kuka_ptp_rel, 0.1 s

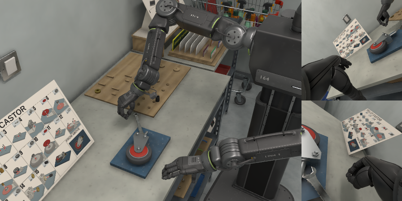R joints 23 101 -58 115 35 -42 88, 395 -520 71, 1 -3 -100, 82 -57 3, 0, tips 13 40 101, 20 43 104, 5 42 102, -8 36 47, -18 35 43. L joints 85 3 -106 64 102 -19 -11, 588 -168 117, 12 -27 -96, -41 87 -29, 81, tips 13 10 103, 18 -89 104, 3 -90 105, -11 -90 102, -24 -88 86. Torso joints 771. Base. Camera 1202 116 938, -67 -43 -61, -54 84 0

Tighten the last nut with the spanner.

R: PTP_REL {A1 0.13, A2 0.10, A3 -0.09, A4 0.23, A5 -0.02, A6 -0.13, A7 0.08}
R: SET_thumb({thumb_x 0.0, thumb_y 1.9, thumb_z 0.3})
R: SET_middle({middle_x -0.1, middle_y -1.2, middle_z 0.2})
L: PTP_REL {A1 0.03, A2 0.05, A3 -0.03, A4 0.08, A5 -0.03, A6 0.04, A7 0.06}
